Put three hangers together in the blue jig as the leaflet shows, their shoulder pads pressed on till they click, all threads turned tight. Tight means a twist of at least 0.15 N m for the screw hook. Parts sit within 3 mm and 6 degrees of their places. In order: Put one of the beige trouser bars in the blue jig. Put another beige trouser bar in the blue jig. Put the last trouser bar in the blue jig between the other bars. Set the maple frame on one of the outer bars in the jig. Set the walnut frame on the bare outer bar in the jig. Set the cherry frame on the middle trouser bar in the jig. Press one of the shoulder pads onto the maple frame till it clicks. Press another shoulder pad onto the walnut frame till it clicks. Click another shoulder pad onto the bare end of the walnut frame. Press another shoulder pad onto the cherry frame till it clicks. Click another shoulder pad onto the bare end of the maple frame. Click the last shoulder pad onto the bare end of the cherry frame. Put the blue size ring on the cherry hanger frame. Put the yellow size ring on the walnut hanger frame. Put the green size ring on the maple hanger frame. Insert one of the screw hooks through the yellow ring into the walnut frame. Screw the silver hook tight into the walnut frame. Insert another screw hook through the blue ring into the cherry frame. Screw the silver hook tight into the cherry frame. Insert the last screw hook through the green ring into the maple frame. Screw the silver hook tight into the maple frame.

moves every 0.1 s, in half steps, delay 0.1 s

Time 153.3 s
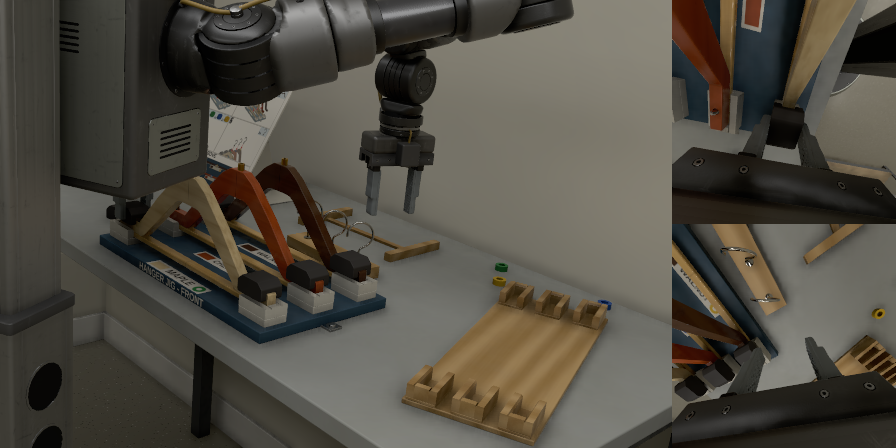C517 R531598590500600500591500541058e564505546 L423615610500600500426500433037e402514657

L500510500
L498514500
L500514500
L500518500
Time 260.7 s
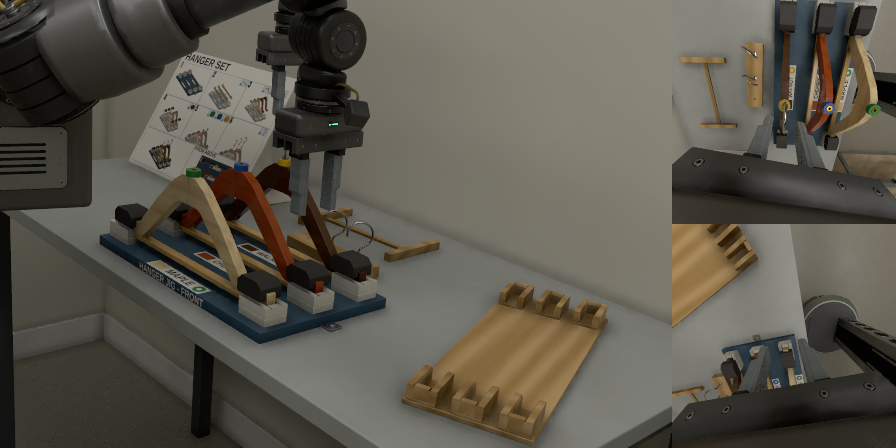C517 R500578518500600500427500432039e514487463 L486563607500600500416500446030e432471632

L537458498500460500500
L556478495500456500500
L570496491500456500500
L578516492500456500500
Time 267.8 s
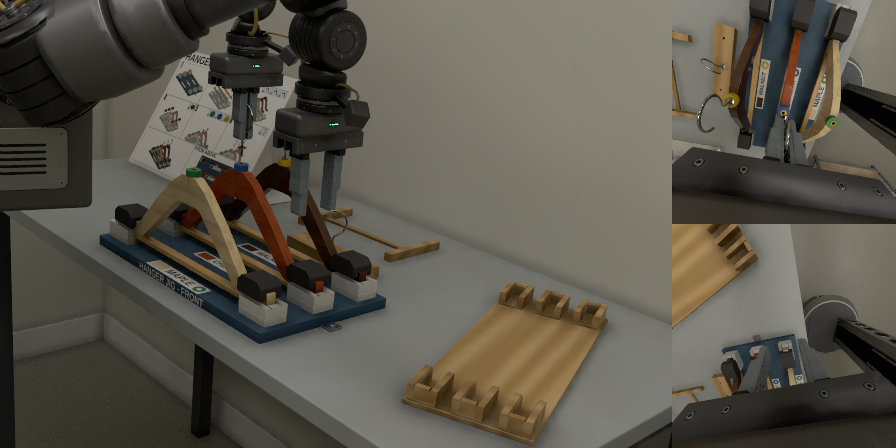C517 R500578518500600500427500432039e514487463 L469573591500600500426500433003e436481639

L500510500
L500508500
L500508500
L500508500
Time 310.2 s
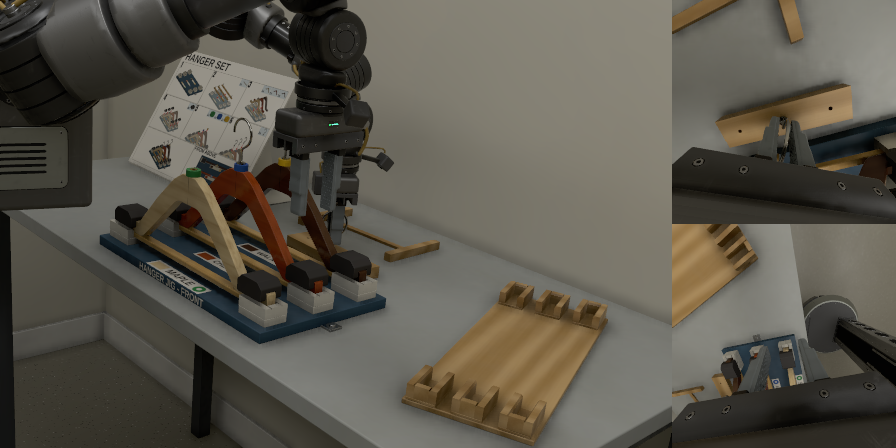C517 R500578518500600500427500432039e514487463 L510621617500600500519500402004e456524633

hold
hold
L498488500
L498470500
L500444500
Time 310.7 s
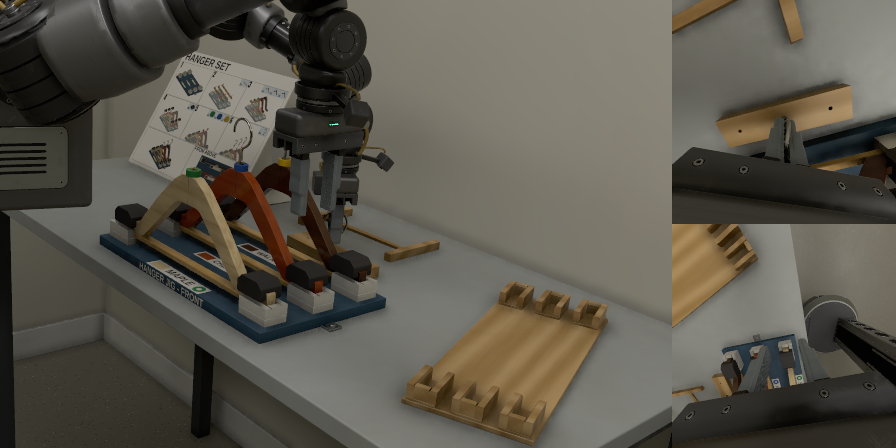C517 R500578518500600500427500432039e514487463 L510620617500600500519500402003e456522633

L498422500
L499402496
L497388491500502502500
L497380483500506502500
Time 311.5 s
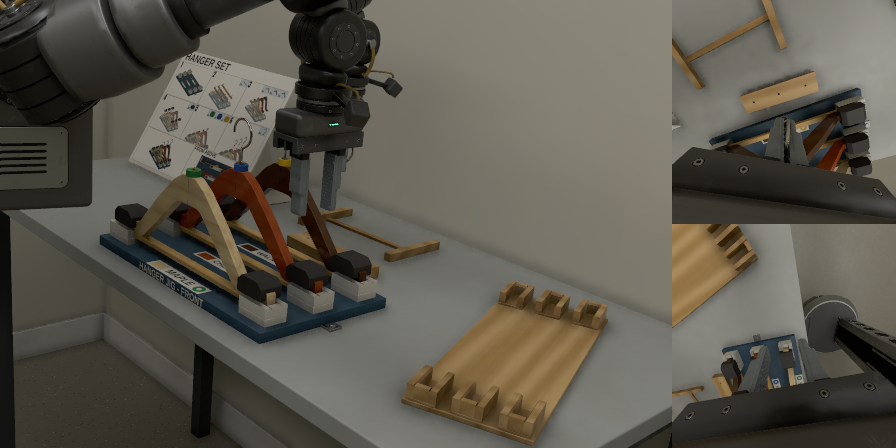C517 R500578519500600500427500432039e514487463 L509585612500600500513500401003e451498630

L479436405500530502500e494442450
L470448394500534502500e493440444
L461452390500536502500e488442447
L448454396498534500500
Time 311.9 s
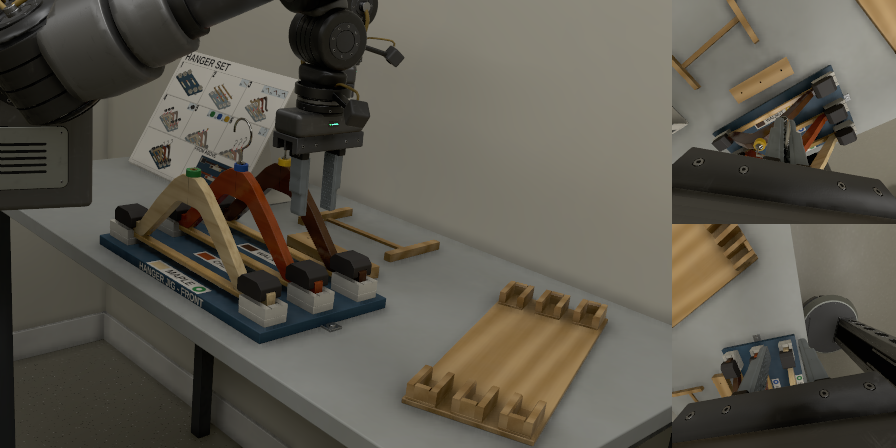C517 R500578519500600500427500432039e514487463 L504570593500600500492500400003e449484619

L434456406498534500500
L417458424498534500500
L402464444500534502500
L388470466500536502500
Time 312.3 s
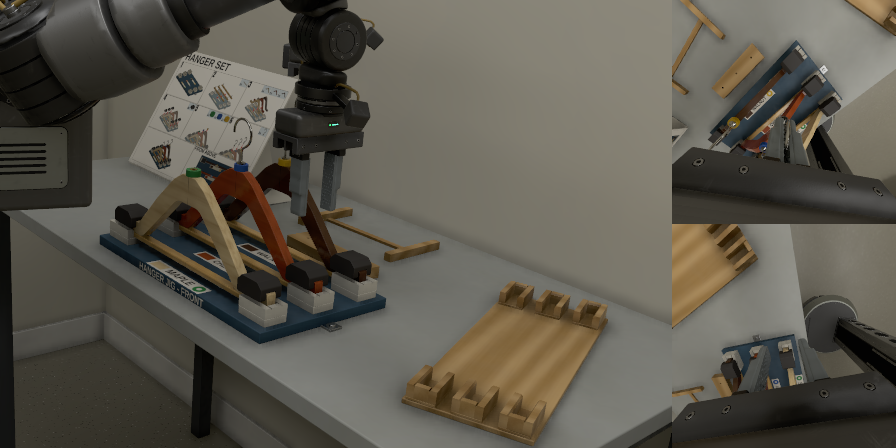C517 R500578518500600500427500432039e514487463 L493563577501600500472500404003e446478617

L381476485500538502500
L378482503498540502500e447468550
L378490513500540502500
L390510519500540502500
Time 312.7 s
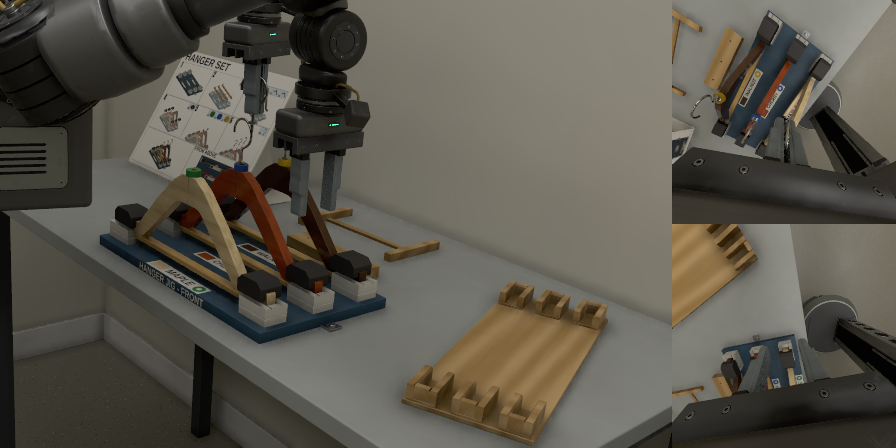C517 R500578518500600500427500432039e514487463 L469558573501600500447501415003e435470626

L410536516500538502500
L440556511498532502500
L469558505500522502500
L489546502500512502500
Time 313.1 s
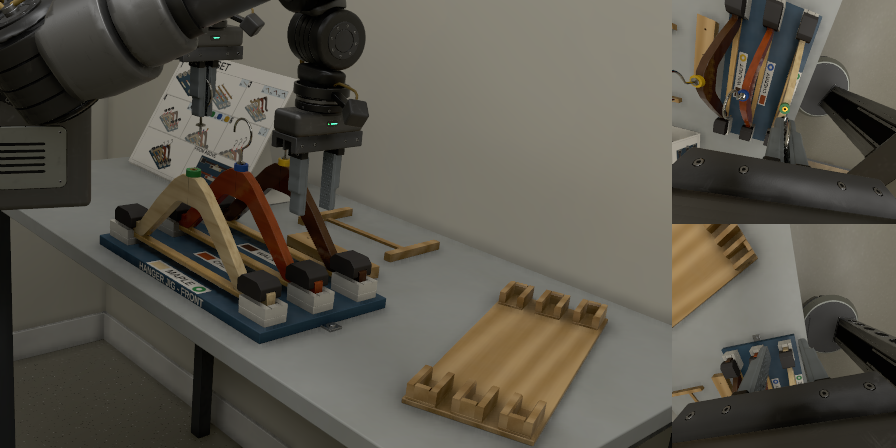C517 R500578518500600500427500432039e514487463 L454563576501600500430500428003e434472631

L498524500500506500500
hold
hold
hold
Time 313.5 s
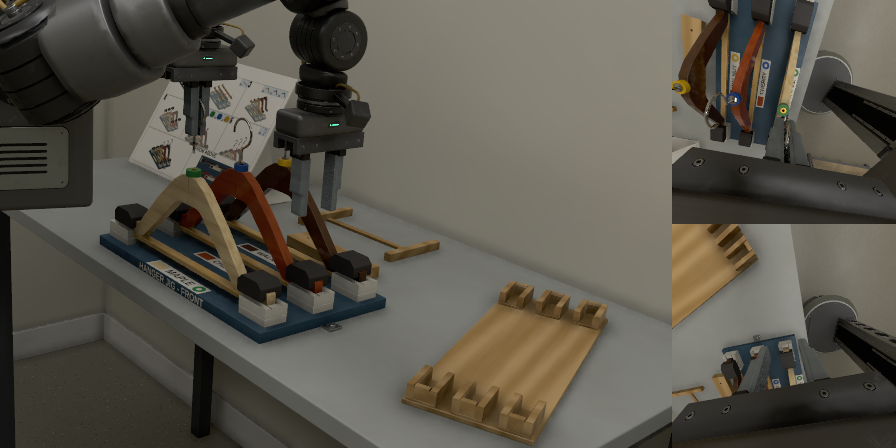C517 R500578518500600500427500432039e514487463 L453569576500600500426500433003e437475631

L500508500
L502518500
L502526500
L500526500
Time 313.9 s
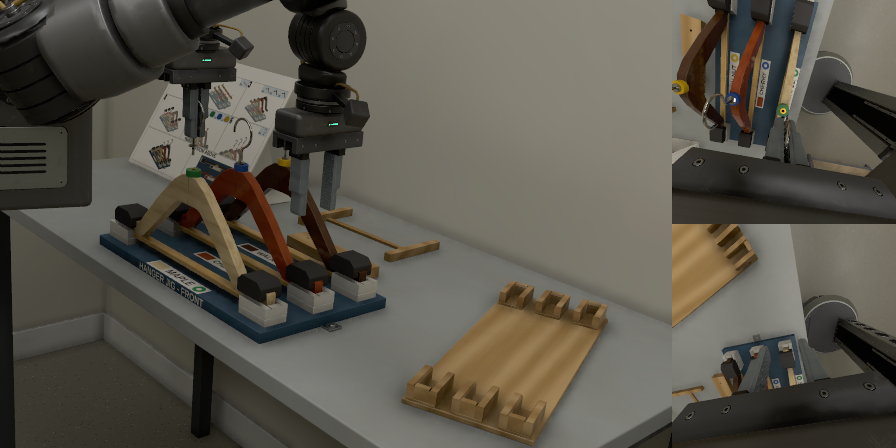C517 R500578518500600500427500432039e514487463 L453571576500600500426500433003e438476631

L500520500
L498514502
L500508500
L500508500
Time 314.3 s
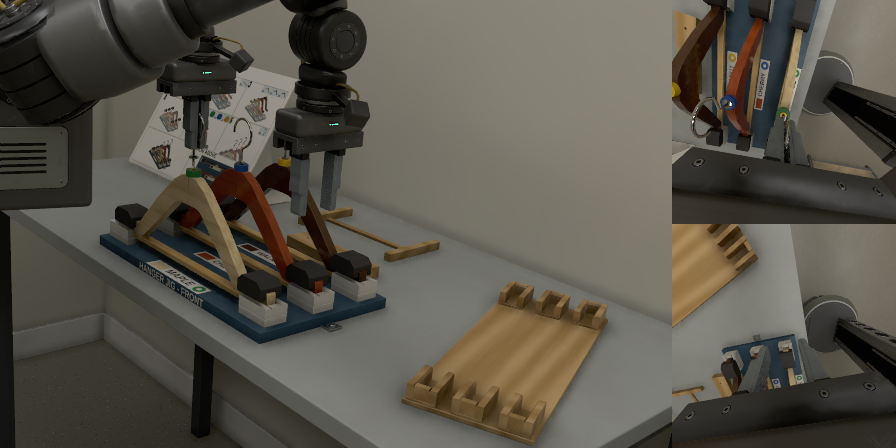C517 R500578518500600500427500432039e514487463 L453575576500600500426500433003e440479631

L500508500
L500508500
hold
hold
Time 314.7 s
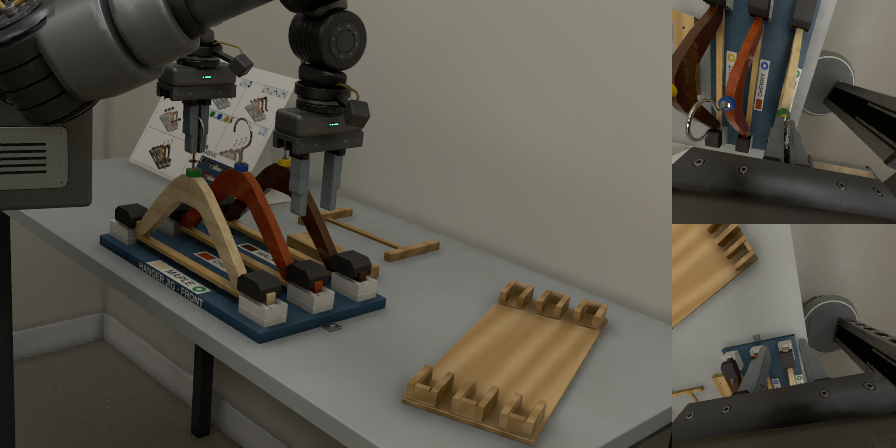C517 R500578518500600500427500432039e514487463 L453576576500600500426500433003e441480631

hold
L500502500
L500504500
L500506500
L500504500500506500500
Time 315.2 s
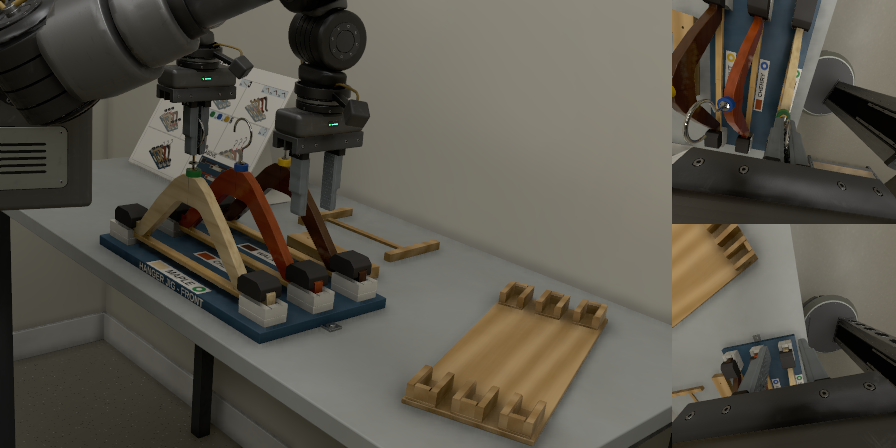C517 R500578518500600500427500432039e514487463 L453577576500600500426500433003e442481631

L498502500500542500500e498498498
L498500502500582500500
L498500502500610500500
L500500500500614500500e502502500
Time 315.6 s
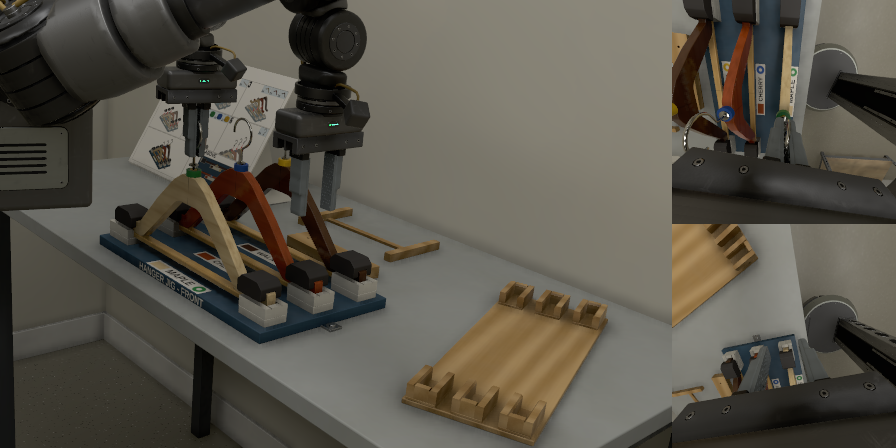C517 R500578518500600500427500432039e514487463 L453577576500600500412500453003e442481631

L500500500502616500500
L500500500500616500500
L500500500500616500500e500502500
L500500500502618500500
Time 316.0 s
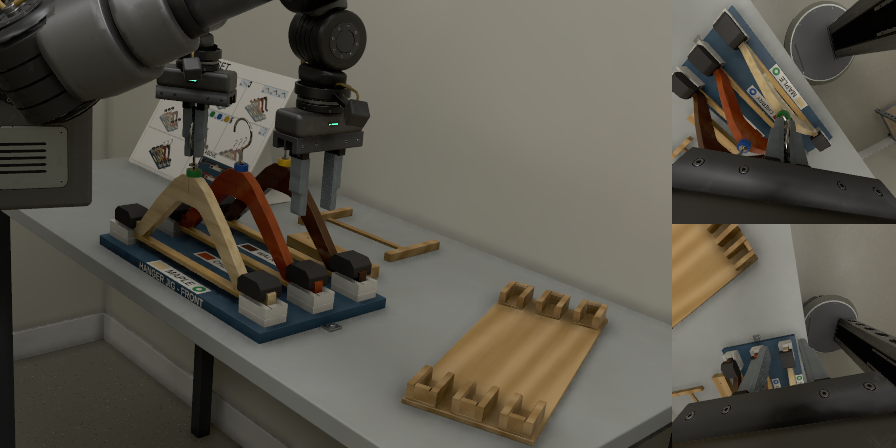C517 R500578518500600500427500432039e514487463 L453577576500600500403500526003e442482631

L500500500502616500500
L500500500500616500500
L502500500500616500500e500502500
L502500500500610500500
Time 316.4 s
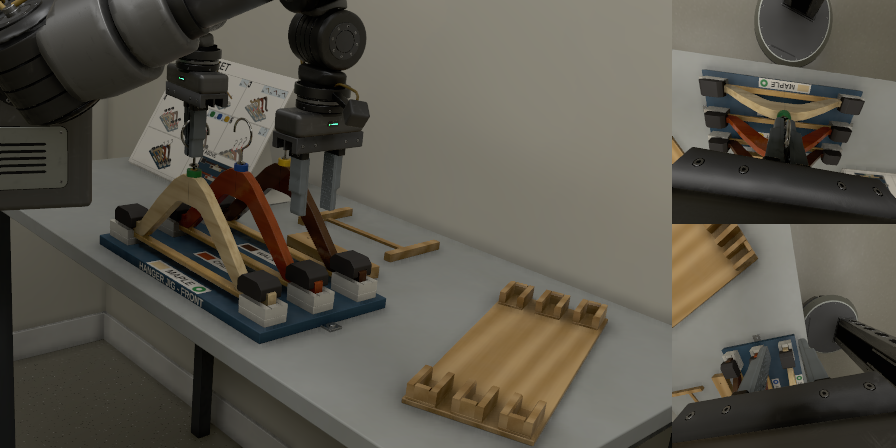C517 R500578518500600500427500432039e514487463 L453578576500600500448500585003e442483631

L500500500500574500500
L500500498500534498500
hold
hold
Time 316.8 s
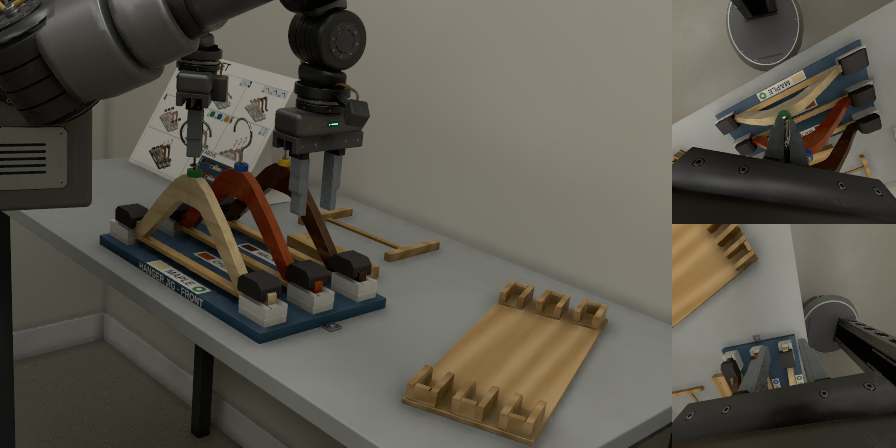C517 R500578519500600500427500432039e514487463 L453578576500600500497500600003e442483632

L502500500500500500500
hold
hold
hold
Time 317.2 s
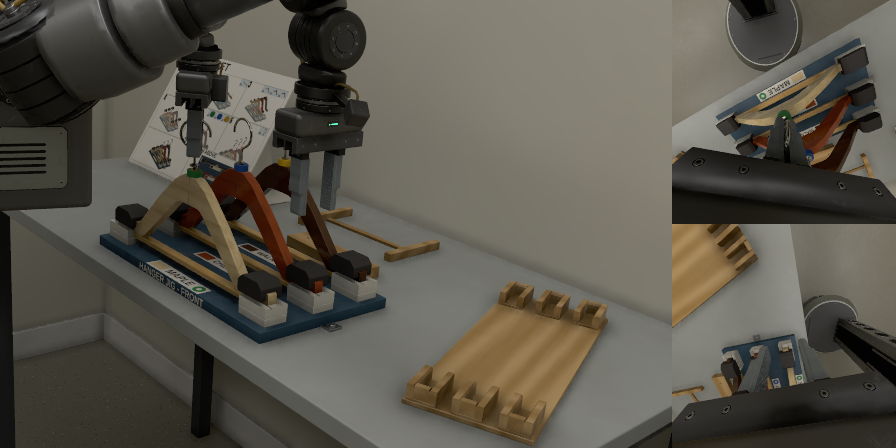C517 R500578519500600500427500432039e514487463 L453578576500600500498500600003e442483632

L500500498500500500540
L500500498500500500540
L500500498500500498540
L500500500500500498540
L500500500500500500540
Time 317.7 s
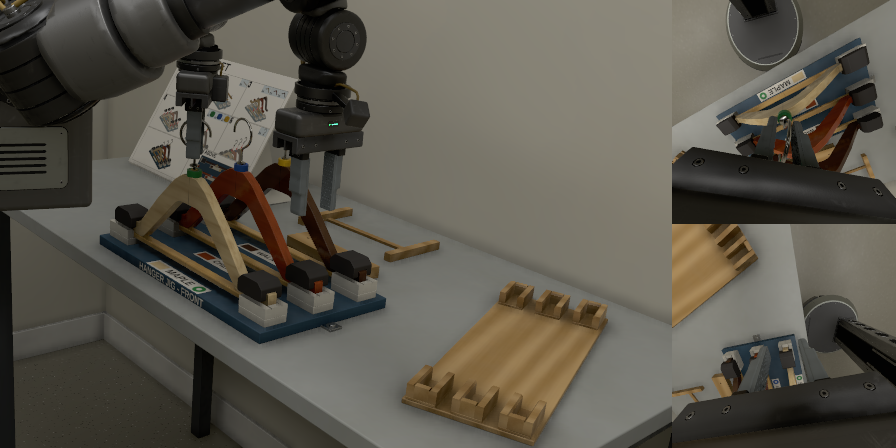C517 R500578518500600500427500432039e514487463 L453578576500600500498500600027e442483631

hold
hold
hold
L500500500500476500500
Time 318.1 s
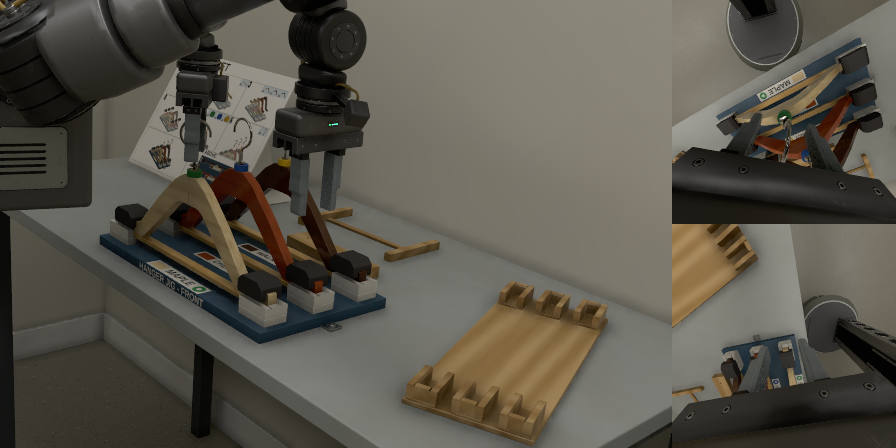C517 R500578518500600500427500432039e514487463 L453578576500600500498500600060e442483631

L500500500500432500500
L500500500500392500500e499494496
L498500500500376500500
L498500500500374500500
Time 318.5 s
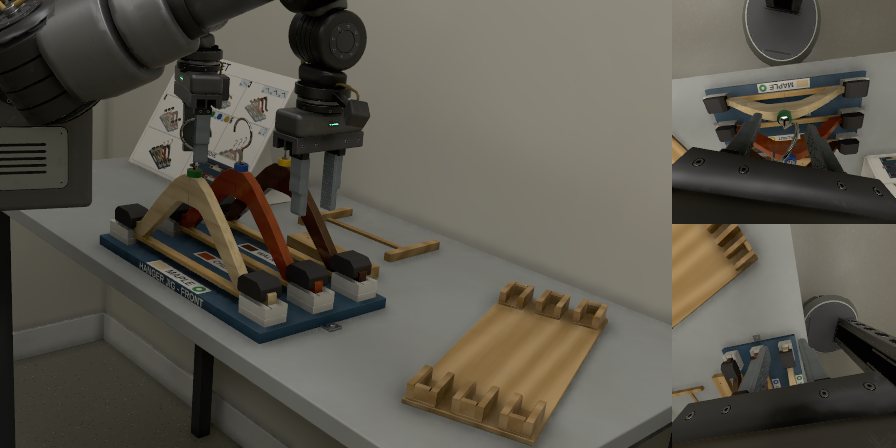C517 R500578519500600500427500432039e514487463 L453578576500600500453500588060e442483631

L500500500500372500500
L500498502500374500500e496494497
L500498500500374500500
L500500500500372500500
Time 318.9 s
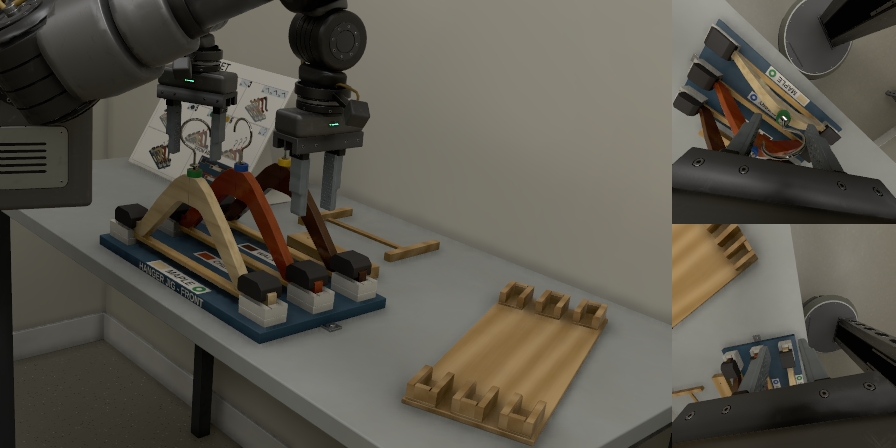C517 R500578518500600500427500432039e514487463 L453578576500600500403500525060e442482631

L500500500500372500500e496496497
L500500500500374500500
L500500500500372500500
L498500500500372500500
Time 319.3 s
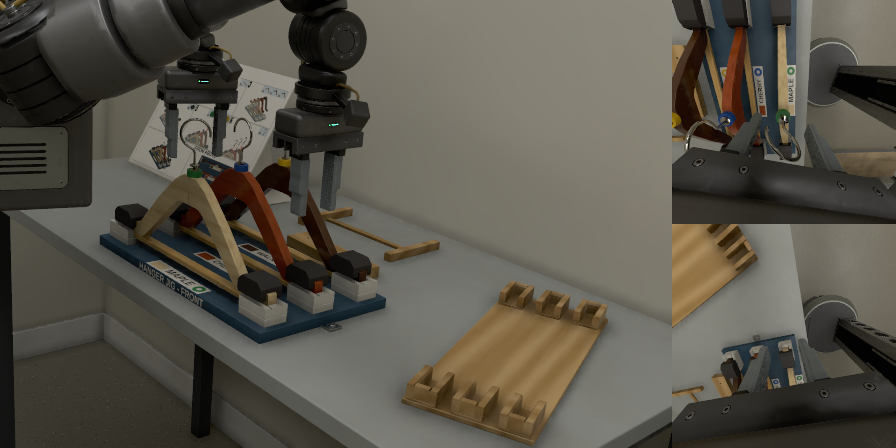C517 R500578518500600500427500432039e514487463 L453578576500600500423499436060e442481631

L500500500500374500500e499494496
L500500500500374500500
L500500500500374500500
L498500500500372500500
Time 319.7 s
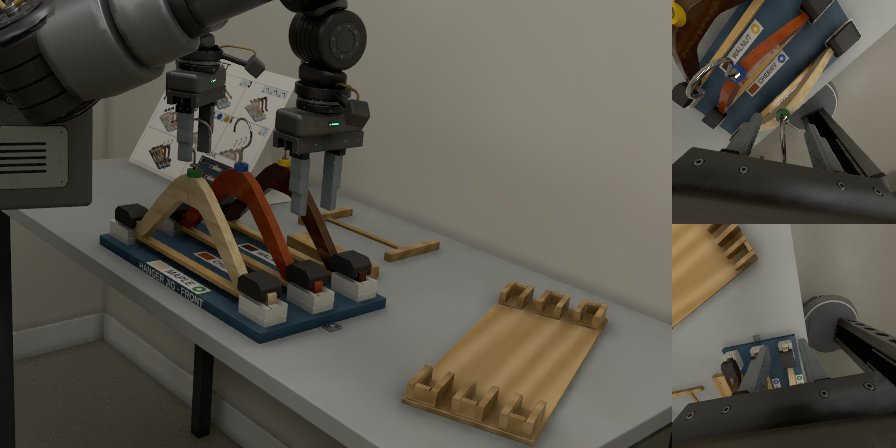C517 R500578518500600500427500432039e514487463 L453578576500600499495499400060e442481631

L500500500502372500500e499494496
L500500500502372500500
L500498500500372500500
L500498500500374498500e496494497
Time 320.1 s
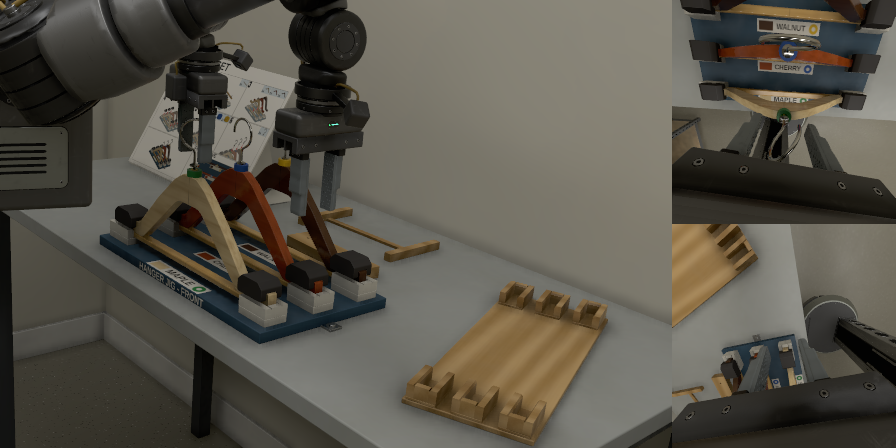C517 R500578518500600500427500432039e514487463 L453578576500600500563500423060e441480630

L500500502500374500500
L500500500500374500500
L498500500500374500500e498494498
L500500500500372500500
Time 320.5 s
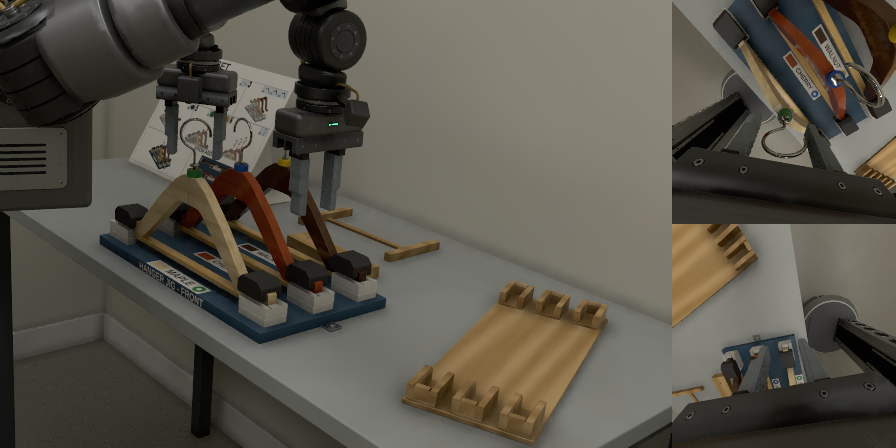C517 R500578518500600500427500432039e514487463 L453578576500600500600500494060e441480630

L500500500500372500500
L500500500500372500500e498496498
L500500500500374500500
L500500500500398500500
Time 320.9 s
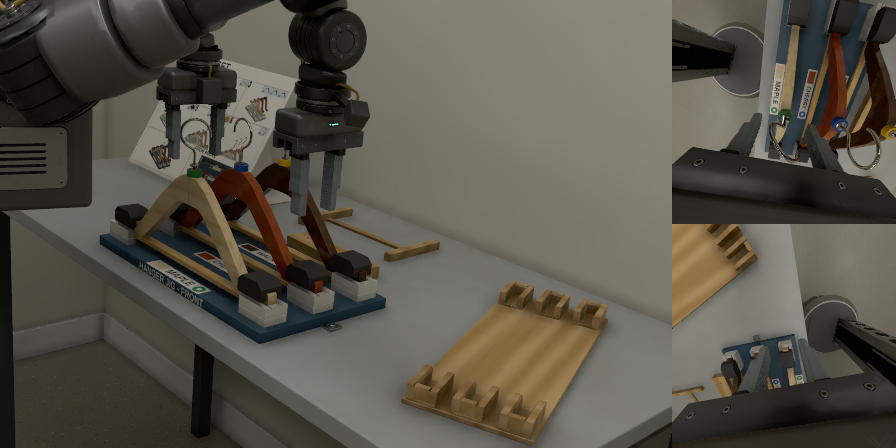C517 R500578518500600500427500432039e514487463 L453578576500600500571500571060e441479629

L498500500500444500500
L498500500500480500500
hold
hold
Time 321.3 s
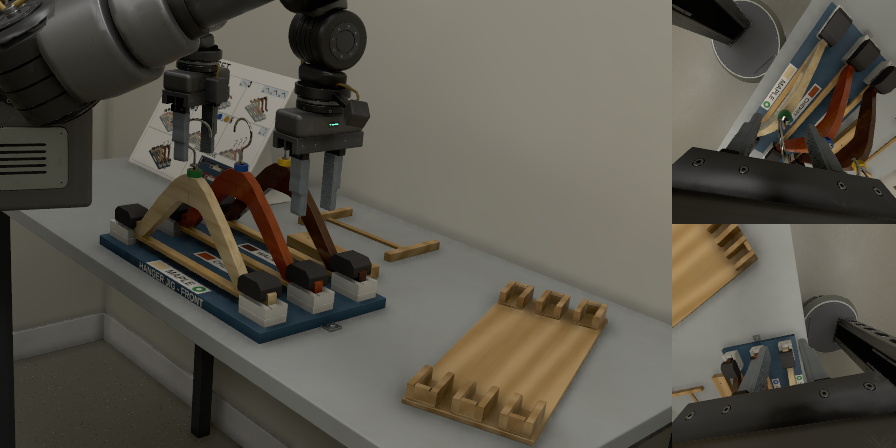C517 R500578518500600500427500432039e514487463 L453578576500600500542500591060e441479629

L500500500500502500460
L500500500500502500460
L500500500500500500460
L500500500500500500460
L500498500500500500465
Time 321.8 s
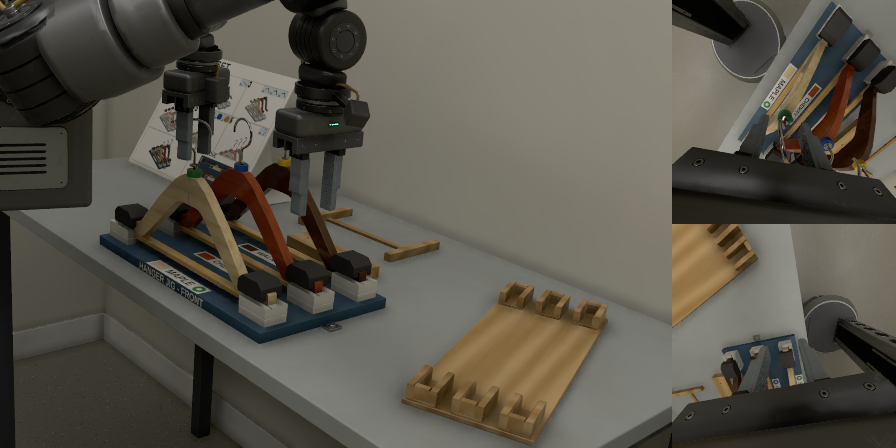C517 R500578518500600500427500432039e514487463 L453578576500600500542500591035e441479629

hold
hold
L500500500
L500500500500508500500
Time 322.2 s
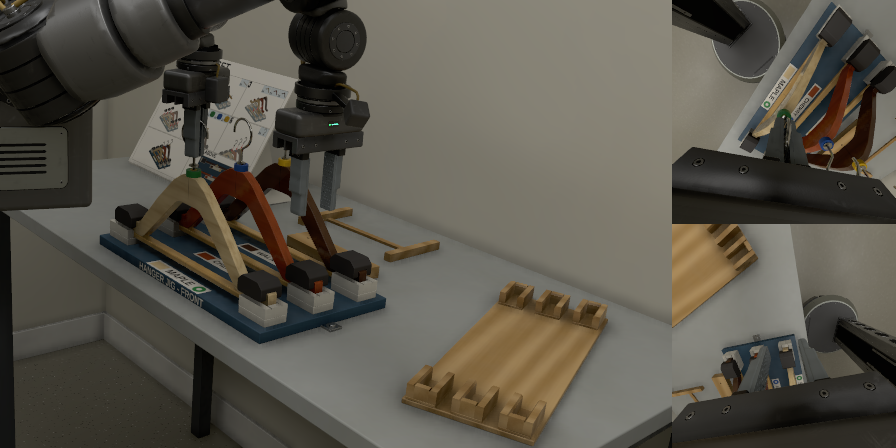C517 R500578518500600500427500432039e514487463 L453578576500600500542500591004e441479629

L500500500500546500500
L500500500500590500500e500498500
L500500500500618500500
L500500500500626500500
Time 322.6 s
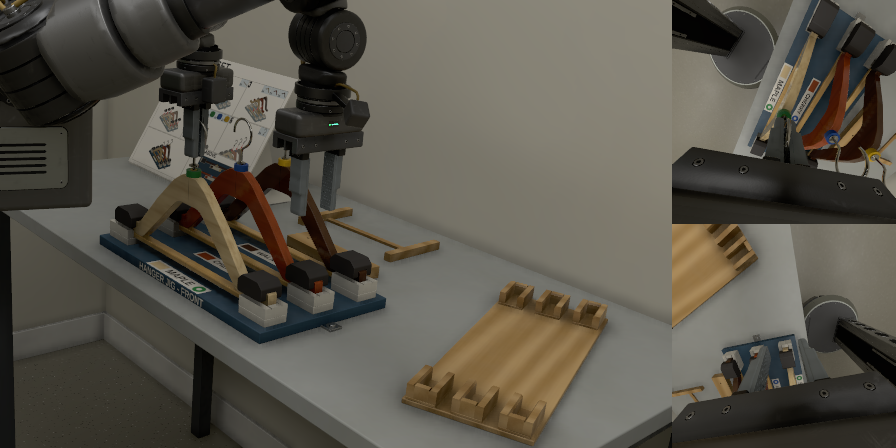C517 R500578518500600500427500432039e514487463 L453578576500600500565500576003e441479629

L500500500500626500500e502504502
L500500500500626500500
L500500500500628500500
L498500500500628500500e500502502
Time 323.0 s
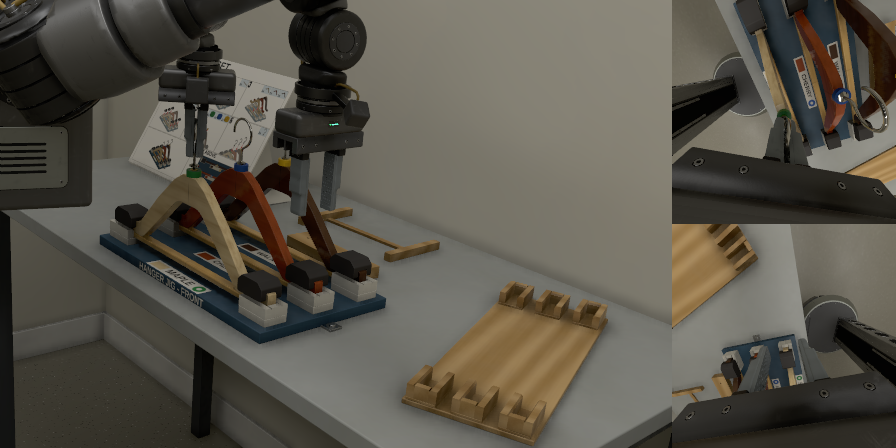C517 R500578518500600500427500432039e514487463 L453578576500600500600500504003e441479629

L498500500500628500500
L498500500500626500500
L500500500500628502500e502502502
L500500500500628502500
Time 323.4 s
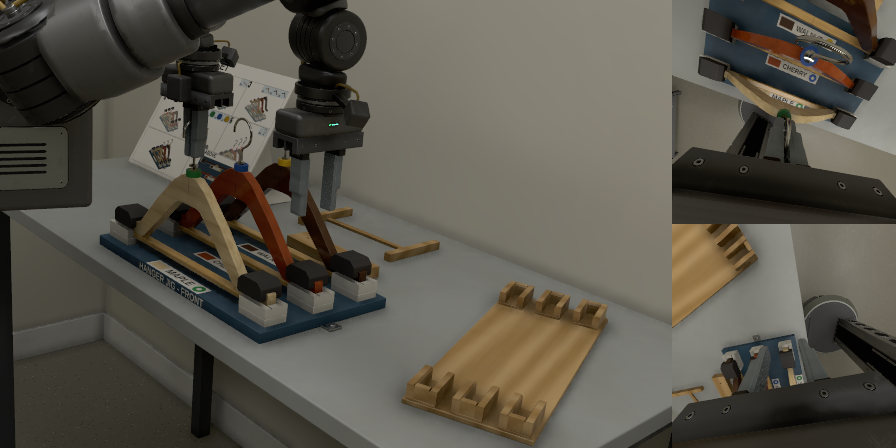C517 R500578518500600500427500432039e514487463 L453578576501600500570500429003e441480630

L500500500500626502500
L498500500500626500500e500504502
L500500500500626500500
L500500500500628500500
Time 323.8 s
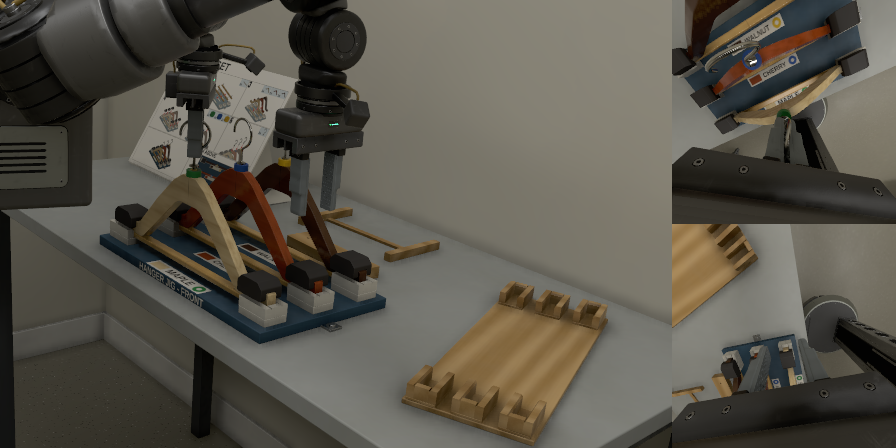C517 R500578518500600500427500432039e514487463 L453578576500600500495500400003e442481631

L500500500500628500500e500502500
L498500500502628500500
L498500500502628500500
L500500500502628500500
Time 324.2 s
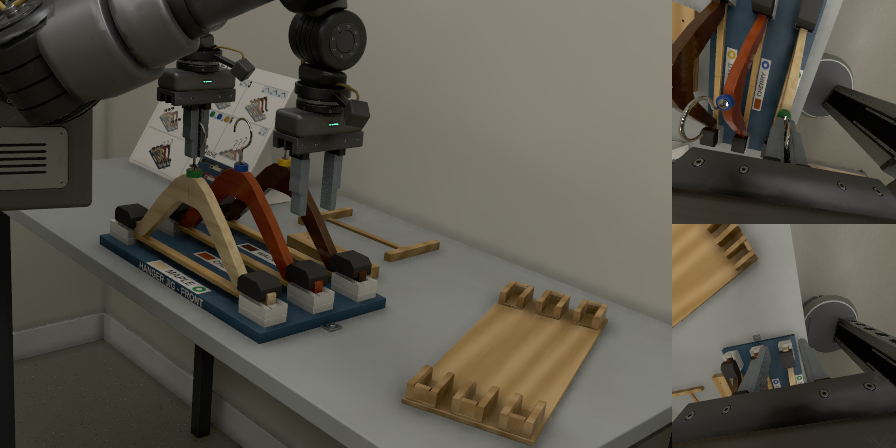C517 R500578519500600500427500432039e514487463 L453578576500600500423500437003e442481631

L500500500502626502500e504502501
L500500500500628502500
L500500500502626500500e500498498
L500500500502628500500
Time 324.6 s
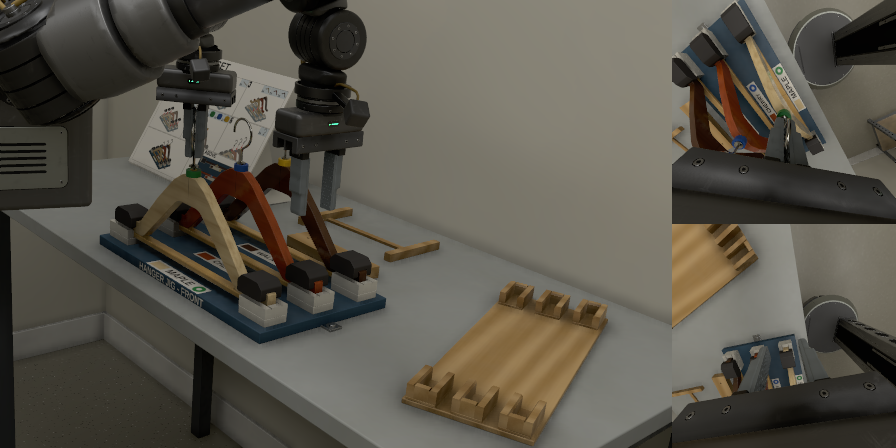C517 R500578519500600500427500432039e514487463 L453578576500600499403500525003e442482631

L500500500500628500500
L500500500500628500500e502500500
L500500500500626500500
L500500500500620500500
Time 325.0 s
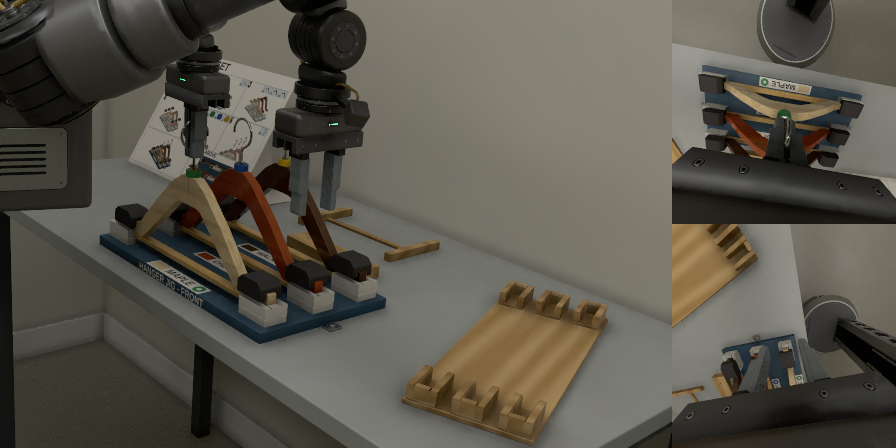C517 R500578518500600500427500432039e514487463 L453578576500600500444500583003e442483632

L500500500500580500500
hold
L500500500500508500500
hold
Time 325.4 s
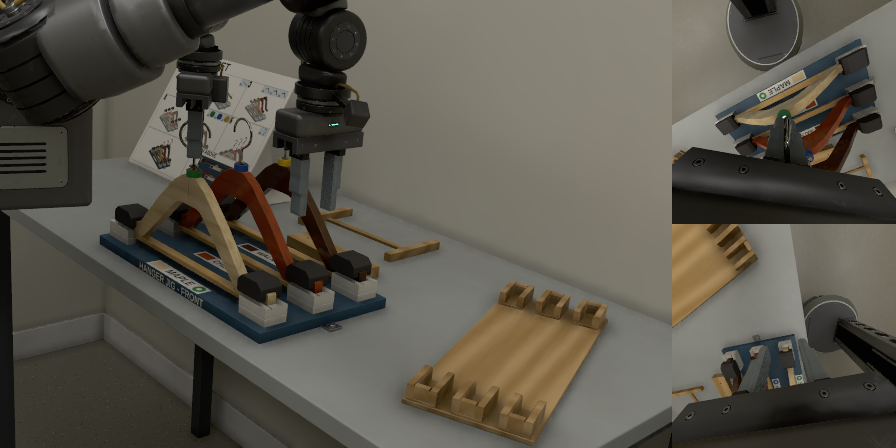C517 R500578518500600500427500432039e514487463 L453578576500600500497500600003e443483631

hold
L500500500500500500540
L500500500500500500540
L500500500500500500540
L500500500500500500540
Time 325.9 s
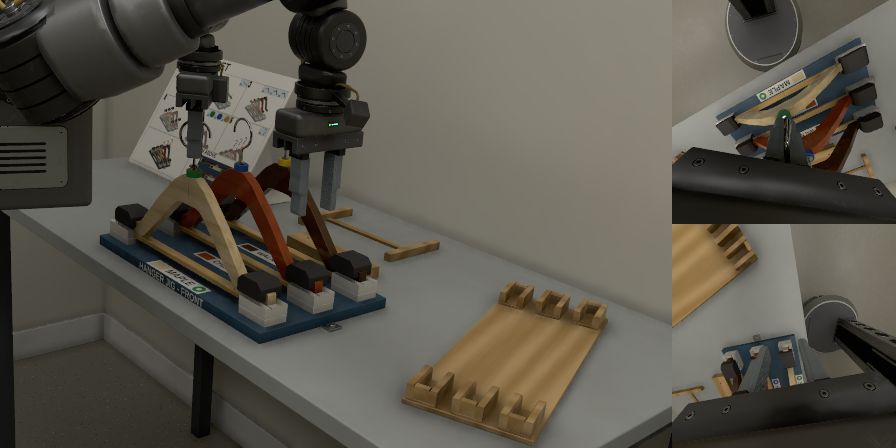C517 R500578518500600500427500432039e514487463 L453578576500600500498500600006e443483631

L500500500500500500540
hold
hold
hold
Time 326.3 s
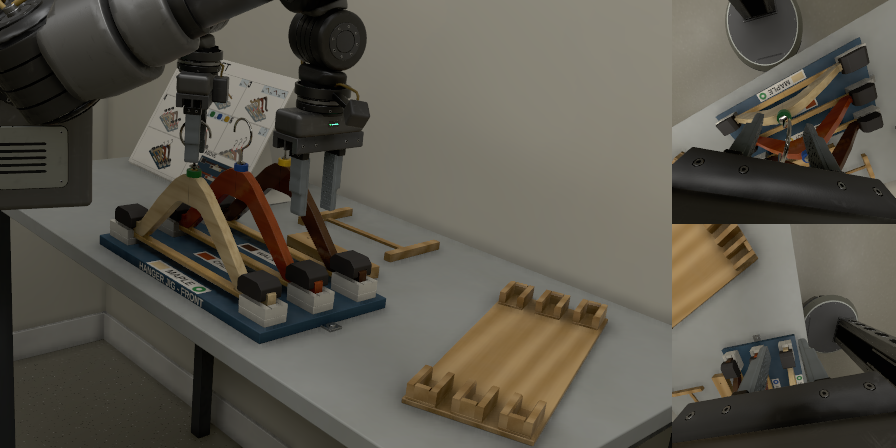C517 R500578518500600500427500432039e514487463 L453578576500600500498500600060e443483631

L498500500500474498500
L498500500500430498500e496494497
L500500500500392500500
L500500500500378500500
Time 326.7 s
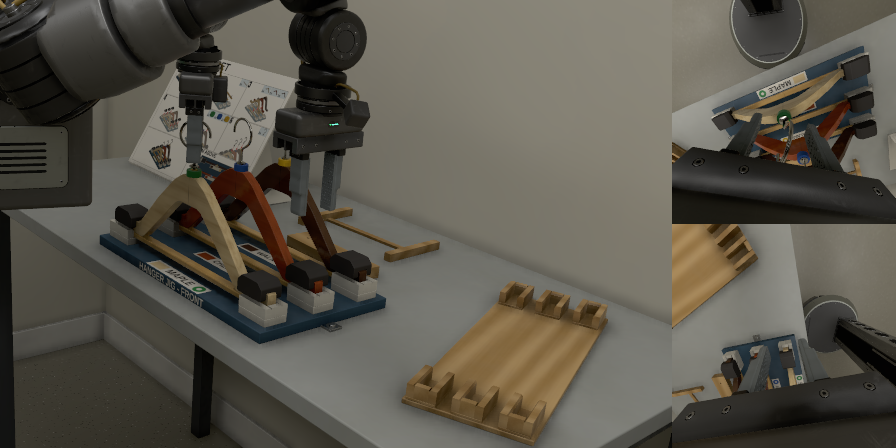C517 R500578518500600500427500432039e514487463 L453578576500600500480500598060e443483631

L500500500500374500500e498494498
L500500500500374500500
L500498500500374500500
L500498500500374500500e498496500
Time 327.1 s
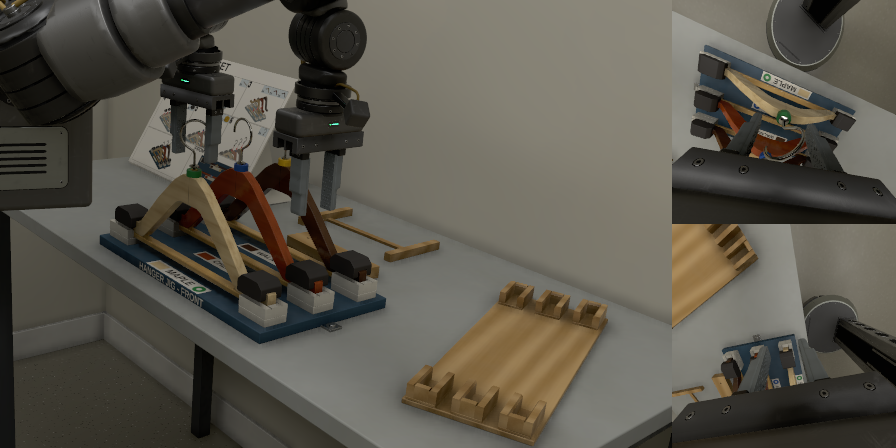C517 R500578518500600500427500432039e514487463 L453578576500600500410500544060e442482631

L500500500500374498500
L500500500500372498500
L498500500500374500500e496496499
L500500500500372500500
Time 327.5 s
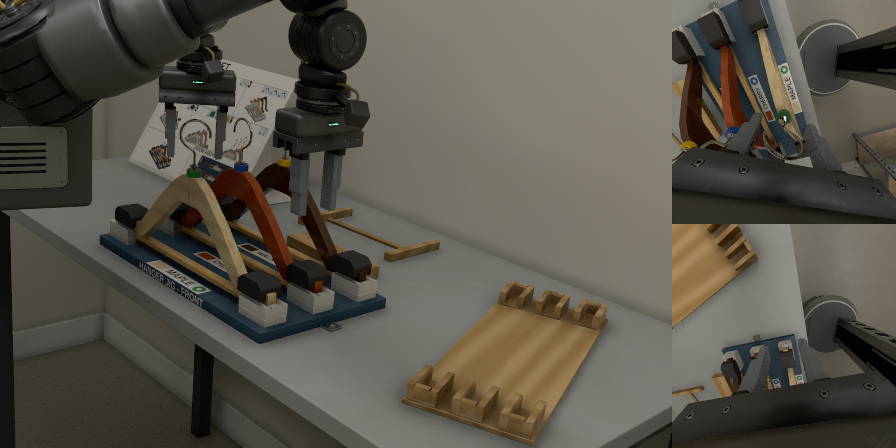C517 R500578518500600500427500432039e514487463 L453578576500600500407500463060e442482630

L500500500500374500500
L500500500500372498500e500496500
L500500500500374498500
L500500500500372500500
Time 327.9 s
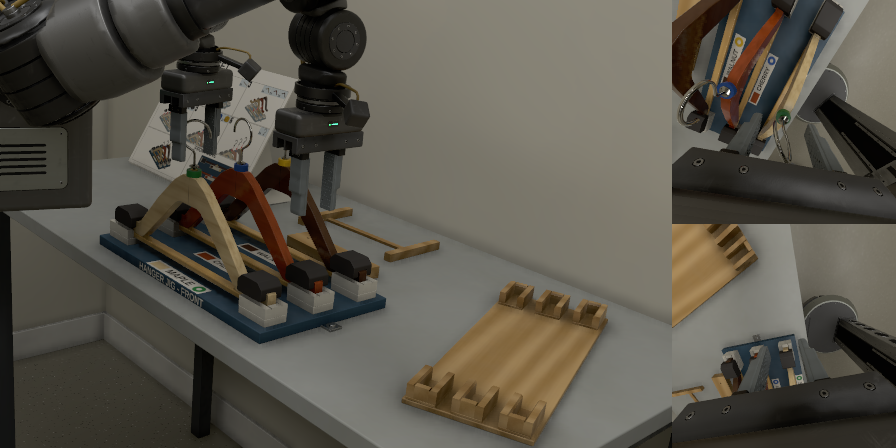C517 R500578518500600500427500432039e514487463 L453578576500600500465500406060e442481630

L498500500500372500500e498496500
L498500500500374500500
L500500500500374498500e496490497
L500500500500372500500
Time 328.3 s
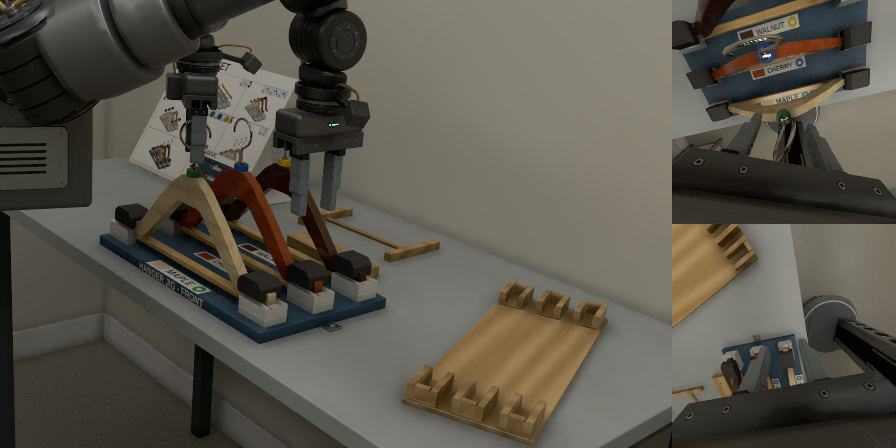C517 R500578518500600500427500432039e514487463 L453578576500600500536500407060e442481630

L500500500500372500500
L500500500500374500500e498496500
L500500500500374500500
L500498500500372500500
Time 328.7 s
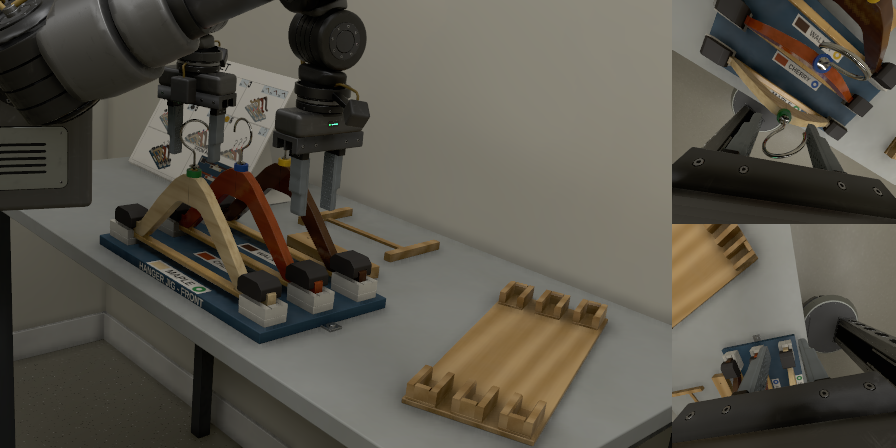C517 R500578518500600500427500432039e514487463 L453578576500600500593500464060e442480630

L498498500500372500500e498494498
L500500500500374500500
L500500502500374500500
L500500500500374500500e496496497
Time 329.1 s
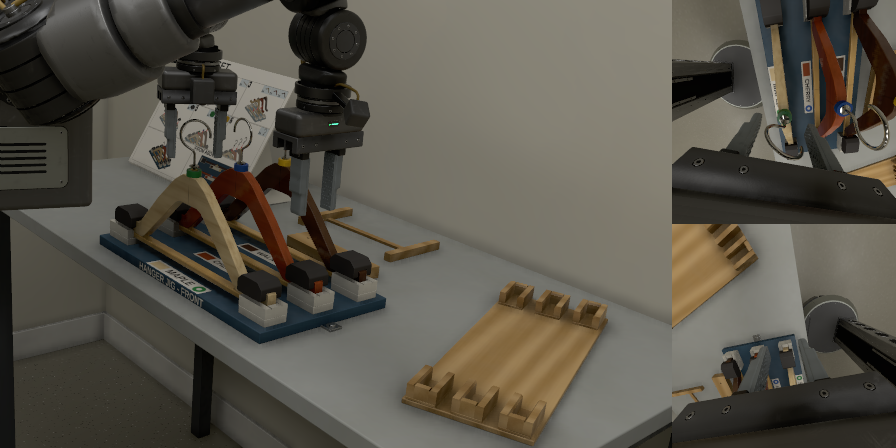C517 R500578518500600500427500432039e514487463 L453578576500600500589500545060e441479629

L500500500500398500500
L498500500500444500500
L498500500500482500500
hold
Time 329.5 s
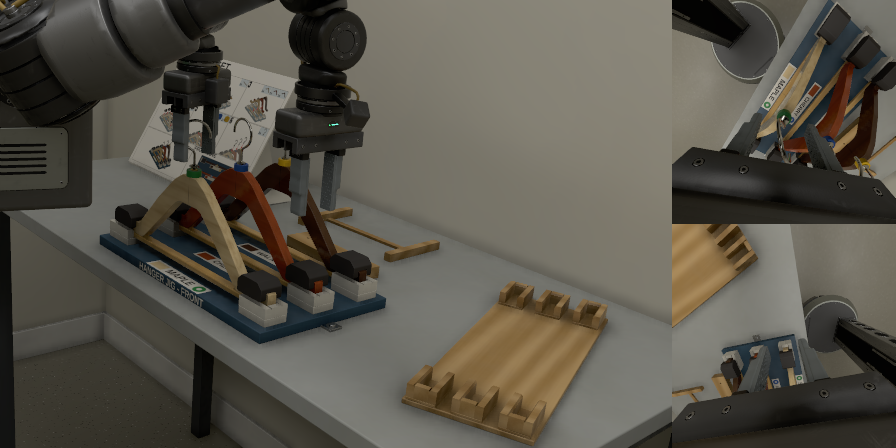C517 R500578518500600500427500432039e514487463 L453578576500600500542500591060e441479629

hold
L500500500500500500460
L500500500500500500460
L500500500500500500460
L500500500500500500460
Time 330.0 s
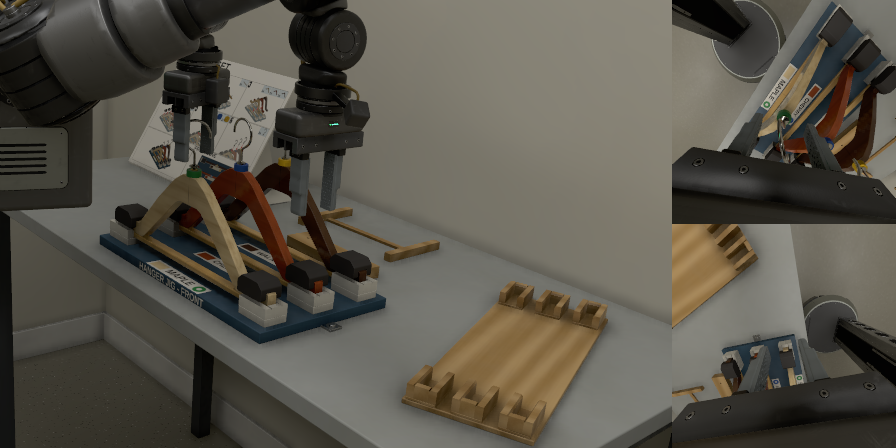C517 R500578518500600500427500432039e514487463 L453578576500600500542500591051e441479629

L500500500500500500464
hold
hold
hold
